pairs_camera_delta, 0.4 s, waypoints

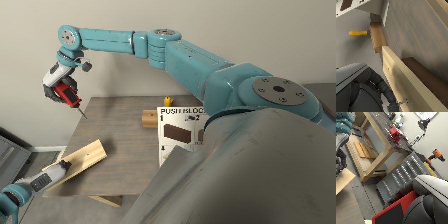R -381 -53 514, -7 66 75, -87 33 -37, 29, tips -9 24 120, 23 62 124, 7 73 126. L -413 206 506, -47 -2 88, -80 44 -41, 0, tips 18 -38 107, 19 -52 108, 7 -44 65. Base. Head -55 49. Camera 627, 0 -65 -76

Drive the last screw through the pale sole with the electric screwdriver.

R: position x=+0 y=-1 z=-1 rotation rx=+0.1 ry=+0.0 rz=+0.0 grip=-15 thumb thumb_x=+23 thumb_y=+48 thumb_z=-20 index index_x=-3 index_y=-25 index_z=-12 middle middle_x=-2 middle_y=-20 middle_z=-7 | L: position x=+0 y=+3 z=+3 grip=+1 thumb thumb_x=+0 thumb_y=-5 thumb_z=-3 index index_x=+1 index_y=+3 index_z=-2 middle middle_x=+0 middle_y=+0 middle_z=+0
